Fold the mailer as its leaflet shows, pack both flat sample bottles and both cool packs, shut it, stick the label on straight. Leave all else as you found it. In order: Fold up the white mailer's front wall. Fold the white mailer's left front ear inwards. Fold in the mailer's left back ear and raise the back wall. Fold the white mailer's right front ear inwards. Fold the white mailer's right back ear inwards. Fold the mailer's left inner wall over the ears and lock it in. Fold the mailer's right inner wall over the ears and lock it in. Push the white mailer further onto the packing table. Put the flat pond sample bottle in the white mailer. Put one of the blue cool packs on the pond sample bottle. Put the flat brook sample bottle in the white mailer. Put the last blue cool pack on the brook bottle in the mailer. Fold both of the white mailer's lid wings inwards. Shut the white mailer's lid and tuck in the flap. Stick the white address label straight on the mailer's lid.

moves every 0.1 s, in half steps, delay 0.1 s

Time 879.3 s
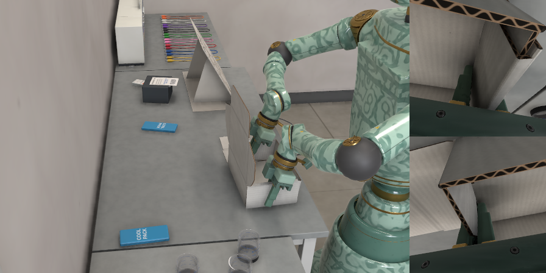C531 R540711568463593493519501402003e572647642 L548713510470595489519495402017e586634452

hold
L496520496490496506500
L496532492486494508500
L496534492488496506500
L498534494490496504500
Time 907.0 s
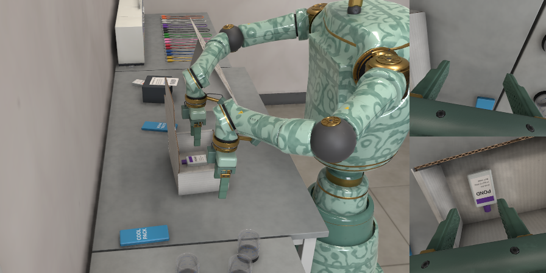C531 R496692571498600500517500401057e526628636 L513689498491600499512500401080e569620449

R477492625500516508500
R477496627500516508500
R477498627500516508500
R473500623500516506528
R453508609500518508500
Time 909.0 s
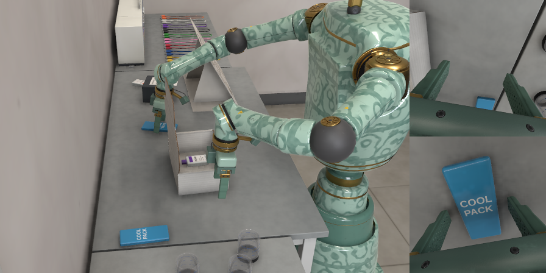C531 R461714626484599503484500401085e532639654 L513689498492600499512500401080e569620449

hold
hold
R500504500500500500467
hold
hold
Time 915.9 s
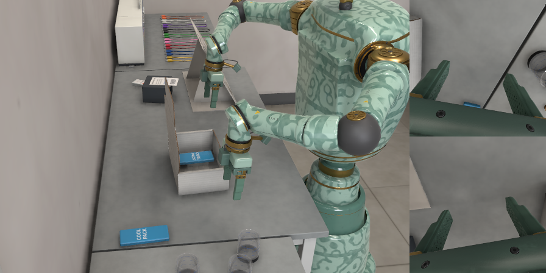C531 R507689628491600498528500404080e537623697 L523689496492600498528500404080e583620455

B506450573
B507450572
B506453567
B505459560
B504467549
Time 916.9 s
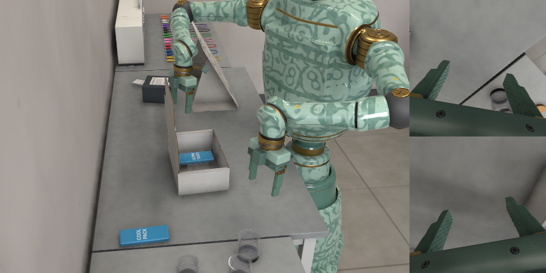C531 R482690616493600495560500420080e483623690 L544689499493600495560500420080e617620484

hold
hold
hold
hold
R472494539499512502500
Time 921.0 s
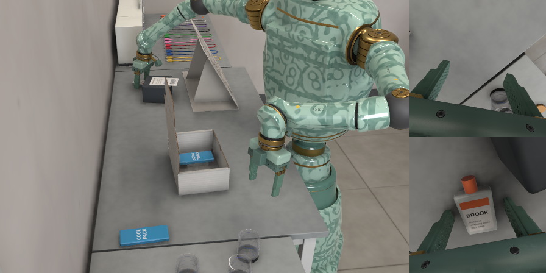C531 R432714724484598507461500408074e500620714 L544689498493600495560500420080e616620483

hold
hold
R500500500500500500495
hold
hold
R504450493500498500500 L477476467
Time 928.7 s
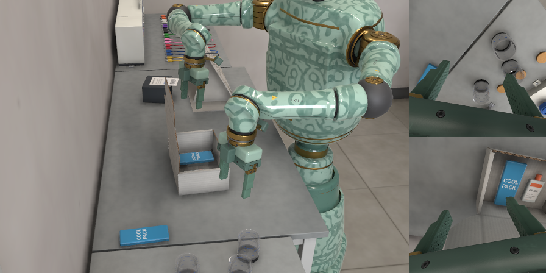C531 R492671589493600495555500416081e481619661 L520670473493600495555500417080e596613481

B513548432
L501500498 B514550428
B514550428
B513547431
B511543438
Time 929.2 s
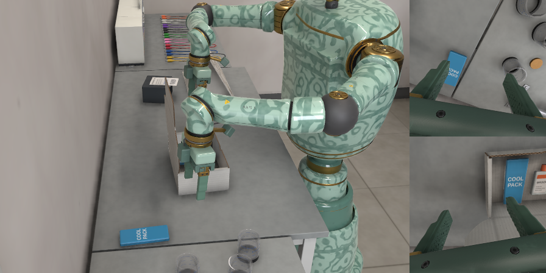C531 R496671592492600497533500405081e503619666 L494670473492600497533500405080e570613463

B509536448
B507527461
B504517475
hold
hold
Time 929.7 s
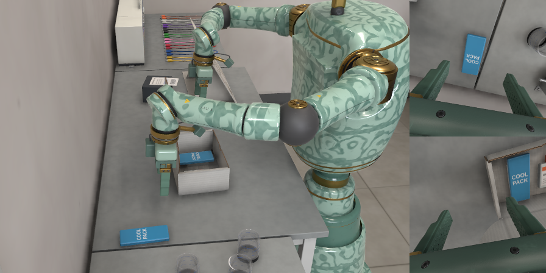C531 R499671594492600499516500401081e519619666 L477671477492600499516500401080e550613454

hold
hold
hold
hold
hold
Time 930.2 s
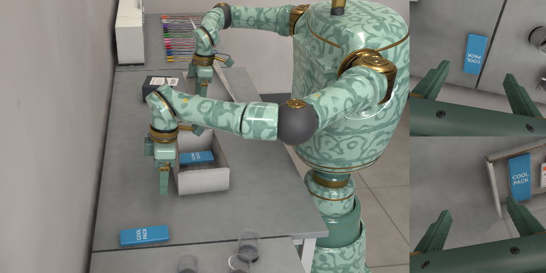C531 R499671595492600499515500401081e519619666 L477670478492600499516500401080e550613454

L486550500500498506505
L472602500498498510500
L466626500498498512500
L468616500498496512500
L482572502
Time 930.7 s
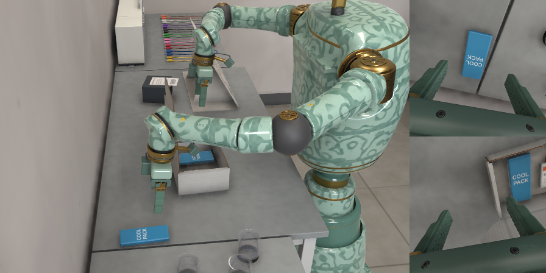C531 R499671595492600499515500401081e519619666 L472688477487599498517500401085e548623457

L494524502
L498502500500500504500
hold
hold
L484528498
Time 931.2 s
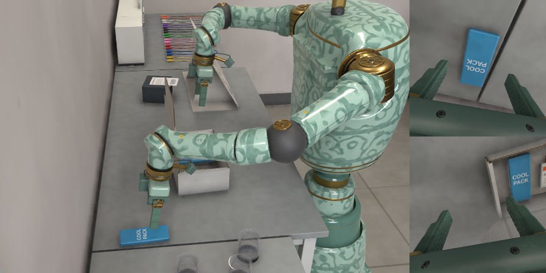C531 R499670595491600499515500401081e519619666 L469697478483598497518500402085e547628459

L470556494
L470572496
L476572496
L486550498
L494526500
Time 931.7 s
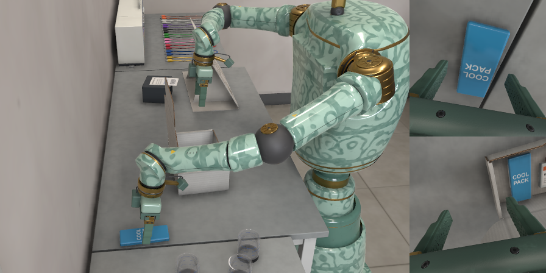C531 R499671595491600499515500401081e519619666 L463711476483599497518501402085e542636470

hold
hold
hold
L502500500500500500466
hold
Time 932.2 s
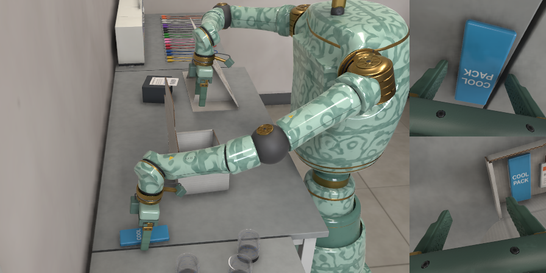C531 R499671595491600499515500401081e519619666 L463714476483598497518500402085e541638473

hold
hold
L500498500
L500498500500500500495
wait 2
R488488502498478502500 L508446502e508466464
R474478506494456502500 L520396504e519438434
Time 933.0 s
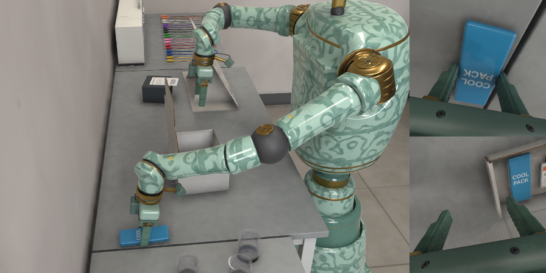C531 R499671595492600499515500401081e519619666 L463714476483599497518500402054e541638473

R468474508492448502500 L542380507
R468476508494448504500 L562396515
R466476506494448504500 L590432521
R466476506494448504500 L614468523
R468478504494450504500 L626488526500498498500
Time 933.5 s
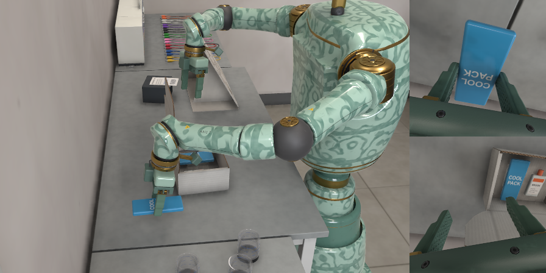C531 R491665596492599489557495418081e521621668 L475690479482598497518500402054e551623453

R466480502494450504470 L628492532
R464484500494448502500 L621496543
R464486500494448504500 L607496559
R462488500492448504500 L567498587
R462492496492448504500 L527500610
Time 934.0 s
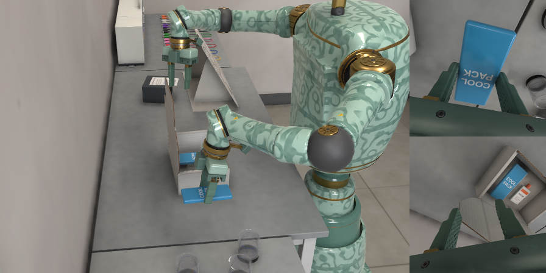C531 R481660597497598480588493454051e520624666 L506688490482598496519500402054e566621441

R458494495494448504500 L495500624
R460494494494448504500 L479500624500500498500e407496583
R460494492494448504500 L473500624
R464496492494452504500 L473500622
R478498494496470504500 L472500624
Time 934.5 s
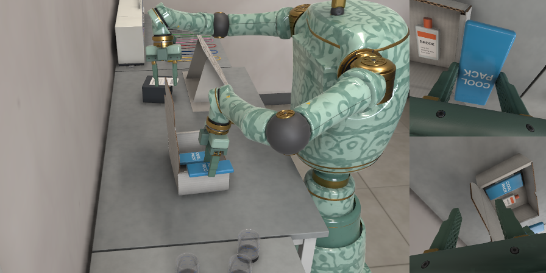C531 R470658595507596474600493501051e516626657 L505688521483599496519499402054e545621459

L473500616
L485498574
L496498526
R502498498
L500498496502498500500
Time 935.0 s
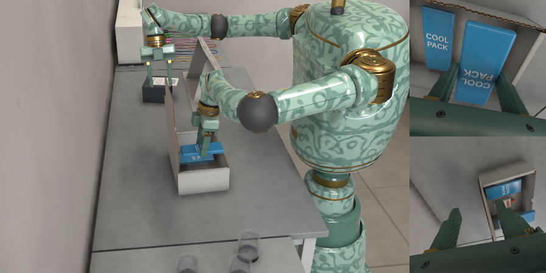C531 R467658595509596474599495514051e515626654 L500689544483598496519499402054e534621479

L500498500
L502498502500500500500
L500504500
L490530500
L482560502
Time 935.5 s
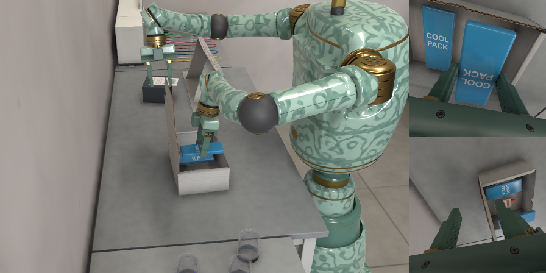C531 R467658595509596474599495514051e515626654 L500689544483598497520500402054e534621479

L486572502
L494568500
L500554500
L502540500
L502526500
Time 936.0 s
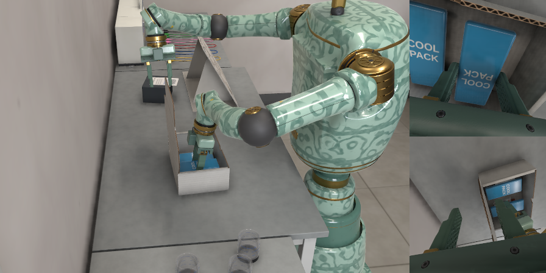C531 R467658595509596474599495514051e515626654 L497706544483599496520500402054e535633482

L502516500500500500511
L500506500
hold
hold
hold
L502500500
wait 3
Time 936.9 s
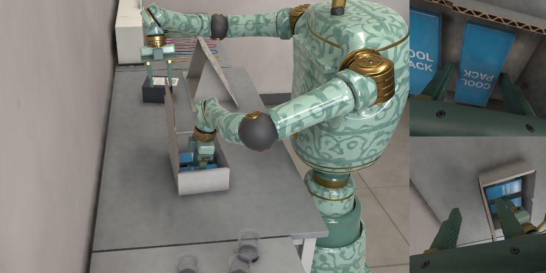C531 R467658595509596474599495514051e515626654 L497710544483599496520500402065e535635483

L510450502
L518402500500502502500
L518390490502508504500
L514408476504516506500
L508434460510530512500
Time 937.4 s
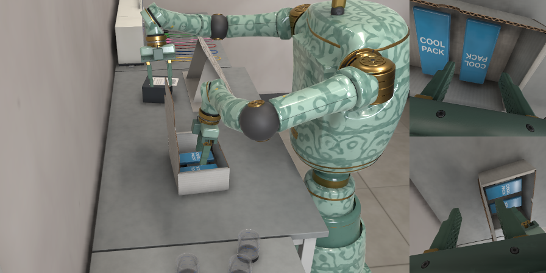C531 R467658595509596474599495514051e515626654 L500692543481598499516502401065e535626478

L505456448514540516500
L503464440514546520500
L501466440514546520500
L501468440514546520500
L501470440514546520500
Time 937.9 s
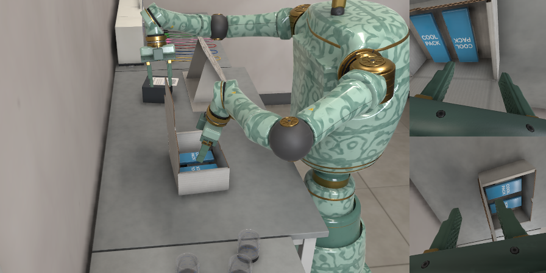C531 R467658595509596474599495514051e515626654 L501681528469593520477513404065e549624456

L503468440516546518500
L501468440516546518500
L499468440514546520500
L497470442514546522484
L489472448514546522500
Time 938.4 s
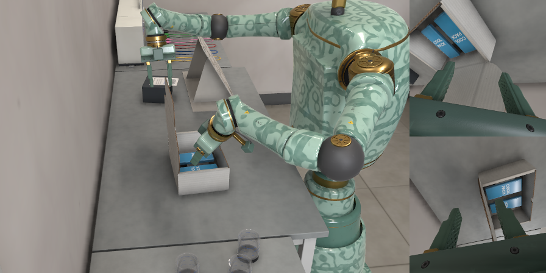C531 R467658595509596474599495514051e515626654 L501672512467583546437517424065e571625439

L477478456514546520500
L462482466514546520500
L452486473514546520500
L444490479514546520500
L442492487514542520500
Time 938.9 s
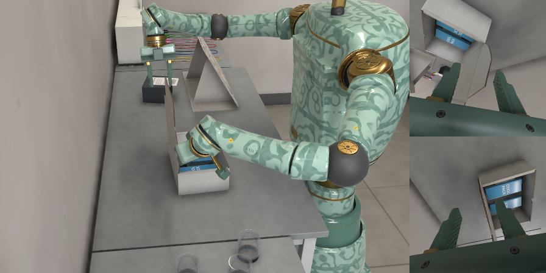C531 R467658595509596474599495514051e515626654 L492668502478570568409511460049e574628438

L462494496510526514500
hold
hold
L502500500498500500500
hold
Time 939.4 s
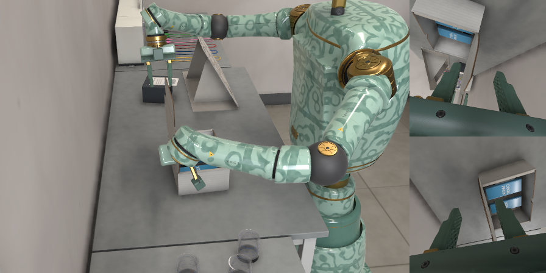C531 R467658595509596474599495514051e515626654 L486667501484564575403505475049e565631444

hold
R512530492e506528500 L504518532
R524558484500500500490e510548500 L503538560500502500490
R518566482 L499544564
R504554484498500500475 L493536548500500500485
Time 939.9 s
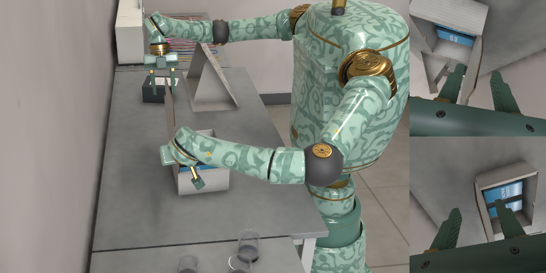C531 R470666592509596474599495514051e516631654 L486672509486565575403506477039e563634446

R500536486 L496524530
R502518494 L498512514
hold
R502500500
hold
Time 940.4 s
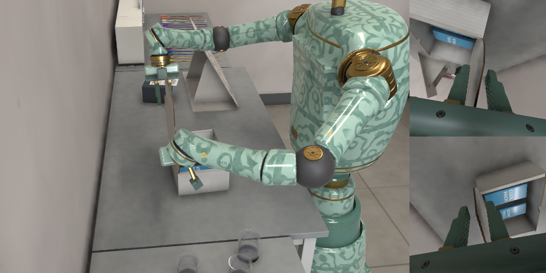C531 R470673590509596473599495514026e517637652 L485677514485565575403506476024e561637449

R500500500502500500475 L500498500500500502476
hold
L502500500500500500500
hold
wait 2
R512498502500522502505 L510500502498480500505
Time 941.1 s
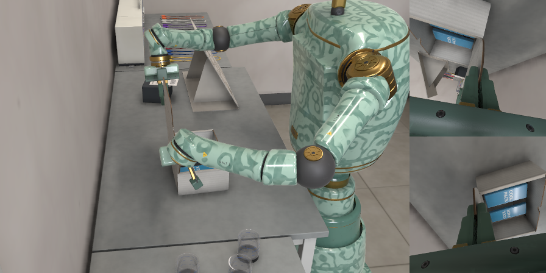C531 R470673590509596474599495514003e517636652 L485677514485565575403505476002e561637449

R524498502500544504500 L520500506498456502500
R530498500500556506500 L528502510496444504500e559478457
R530498496500560504500 L528502512496442502500
R528498494500558502500 L526504516498444502500
R526500492500556502500 L524504520500448502500e522516494
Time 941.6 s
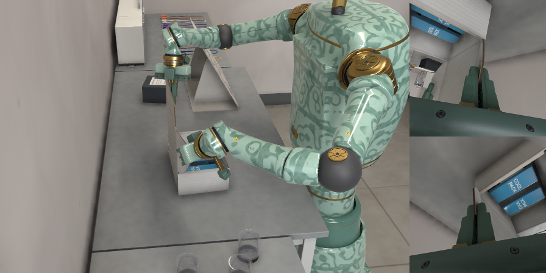C531 R476673590493596474596499472003e521637660 L489677516453565560422501438003e572633441

R526500490500558502500 L524504522500446502500e512548510
R526500486498562502500 L522506526500440500500
R524500482498564502500 L516506528502436502500
R522500480496564502500e490496484 L512506530504436504500
R522502476496564504500 L508508530504436504500
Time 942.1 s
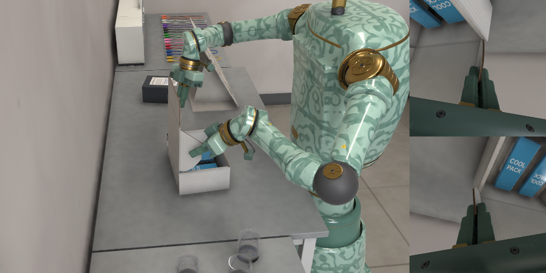C531 R483673587476595482566502425003e521635663 L494677521426563524467497406003e573645444

R520502474494564504500 L506508532504436506500
R522506474490562510500 L506512532504440514500
R526512476488558520500 L510516532504444526500
R530520482486544534500 L516524526504458536500e515568580
R534528490483524544500 L522532520501476546500e522536536
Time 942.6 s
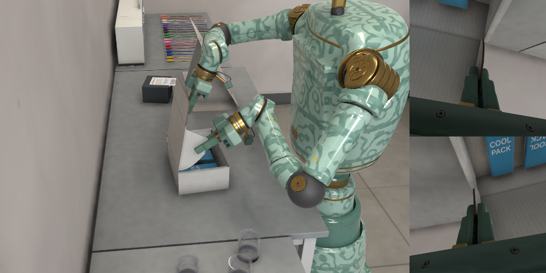C531 R489676581456589493513499401003e518635656 L497679528415548478525500403003e566669471

R534536498485506550500 L522538512495494552500e520512500
R530540504491494554500 L522540508489506552500e514498482
R522530504498492540500 L516532504490510536500
R512512500500494518500 L508516504496508516500
R504502496
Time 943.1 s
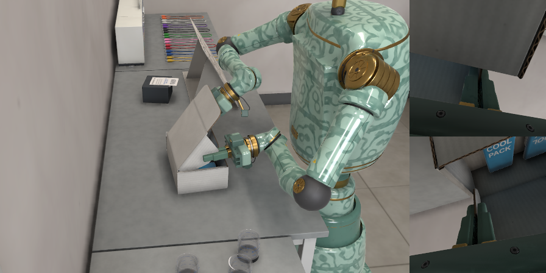C531 R496684582424564488510494401003e525648659 L502686530404510474527505404003e570674474

hold
R502500496502496498522
hold
R500500498502498500500
hold
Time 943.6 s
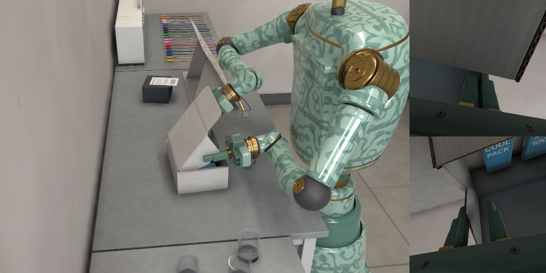C531 R496684581423563487512495401025e525649659 L502686530403508475525505403003e570674474

hold
R518480508506494488500
R546450523516482470500
R546436533528470462500
R524440538534460464500
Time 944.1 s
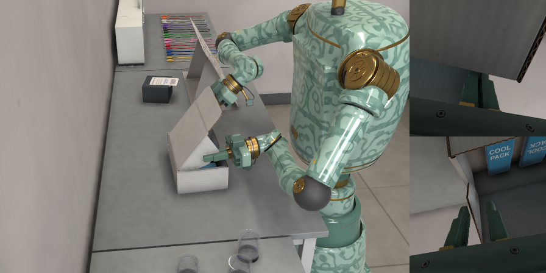C531 R502677584434574486521500402025e525645661 L502686530403508475525505403003e570673474

R502448540534456466500
R492450540534456466529
R484450532532454470500
R474452522528450474500
R462454510524448476500
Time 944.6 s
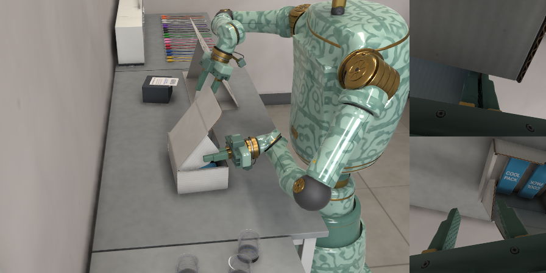C531 R501664594463592491560516422054e523626669 L502686530403508475525505403003e570673474

R452456499522444478500
R446460491520442480500
R446462487518442482540
R454466471516444482540e469486438
R467474450514444484535
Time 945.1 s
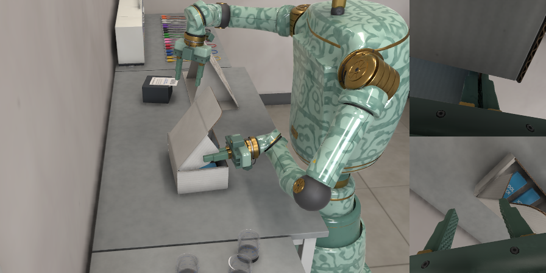C531 R488653593486599495593511466077e518618662 L502686530403508475525505403003e570673474

R487486420510448488500
R509496396506456492500
R521502382504460494500
R525504378504460494500e487506380
R521504408502470496500
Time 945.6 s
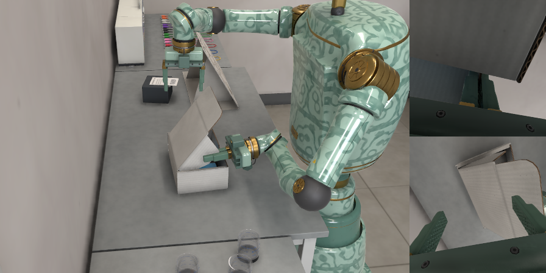C531 R487650568499600499600501510097e510615637 L502686530403508475525505403002e570674474

R511504458
hold
R500500502
R500500500500500500500
R512510502 L500502500500500498490
